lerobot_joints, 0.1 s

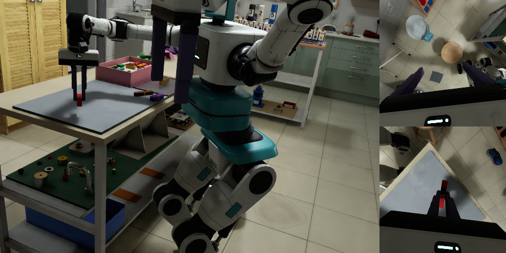R joints 88 33 -78 90 -92 100 -28, 501 -159 89, 0 0 -100, 100 -10 0, 16. L joints -13 132 22 75 129 -103 2, 405 472 324, 0 0 -100, 0 -100 0, 128. Torso joints 255. Base. Camera 629 1069 508, -39 -84 -38, -92 38 10
{"right_j1.pos": 87.8, "right_j2.pos": 33.0, "right_j3.pos": -78.2, "right_j4.pos": 89.9, "right_j5.pos": -92.1, "right_j6.pos": 100.5, "right_j7.pos": -27.8, "right_grip.pos": 13, "left_j1.pos": -13.1, "left_j2.pos": 131.7, "left_j3.pos": 21.8, "left_j4.pos": 74.6, "left_j5.pos": 128.7, "left_j6.pos": -103.3, "left_j7.pos": 2.3, "left_grip.pos": 100, "t1.pos": 255.4, "forward.pos": 0.0, "left.pos": 0.0, "turn_left.pos": 0.0}

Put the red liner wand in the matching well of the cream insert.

{"right_j1.pos": 91.0, "right_j2.pos": 32.4, "right_j3.pos": -77.8, "right_j4.pos": 88.7, "right_j5.pos": -89.6, "right_j6.pos": 102.8, "right_j7.pos": -27.9, "right_grip.pos": 10, "left_j1.pos": -13.0, "left_j2.pos": 131.6, "left_j3.pos": 21.8, "left_j4.pos": 74.7, "left_j5.pos": 128.6, "left_j6.pos": -103.2, "left_j7.pos": 2.4, "left_grip.pos": 100, "t1.pos": 256.1, "forward.pos": 0.0, "left.pos": 0.0, "turn_left.pos": 0.0}
